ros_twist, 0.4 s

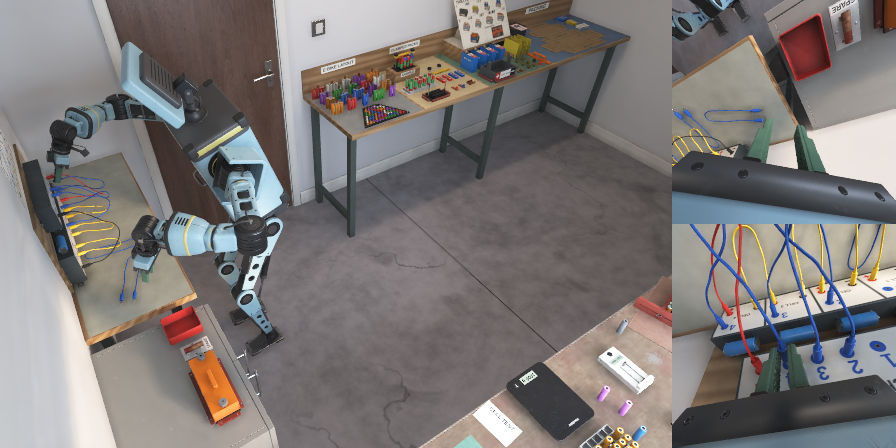R 583 -314 246, 44 1 -90, -1 100 1, 11. L 417 377 233, 20 -16 -97, 61 79 0, 30. Base. Camera 435 1616 1432, -37 -63 -68, -85 52 -2

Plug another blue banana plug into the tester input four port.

right_twist: {linear: {x: 0.018, y: 0.000, z: -0.004}, angular: {x: 0.00, y: 0.00, z: 0.00}}
right_gripper: {position: 0.000}
left_twist: {linear: {x: 0.000, y: 0.000, z: 0.000}, angular: {x: 0.00, y: 0.00, z: 0.00}}
left_gripper: {position: 0.030}
cmd_vel: {linear: {x: 0.000, y: 0.000}, angular: {z: 0.000}}
